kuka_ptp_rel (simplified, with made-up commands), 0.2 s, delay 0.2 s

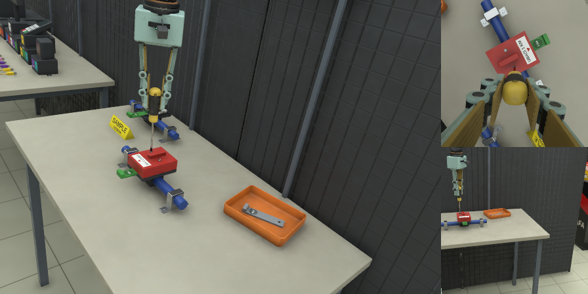R joints 10 43 75 0 62 108, 928 -161 269, 1 0 -100, -88 47 0, 32. Torso joints 157. Base. Camera 526 -1027 651, 54 70 -47, 83 -53 16

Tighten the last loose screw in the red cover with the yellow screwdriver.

PTP_REL {A1 0.10, A2 0.10, A3 -0.17, A4 0.27, A5 0.16, A6 17.74}
GRIP(22.7)
